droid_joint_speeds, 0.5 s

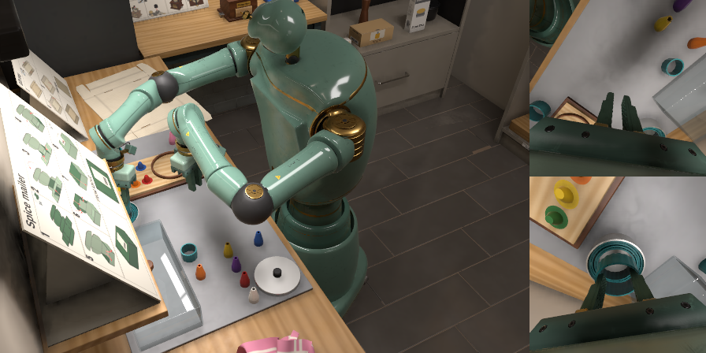R joints 95 6 -76 57 109 -102 28, 646 -15 86, 12 16 -98, -80 61 1, 41. L joints 100 23 -79 111 136 -126 72, 441 59 140, -1 0 -100, 87 50 -1, 15. Torso joints 227. Base. Camera 729 1056 1084, -33 -66 -67, -89 45 0

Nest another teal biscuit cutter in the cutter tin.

[0.01, -0.04, 0.00, -0.07, -0.01, 0.01, 0.04, 0.61, 0.00, 0.00, 0.00, 0.00, 0.00, 0.00, 0.00, 0.86, 0.000, 0.000, 0.000, 0.000]
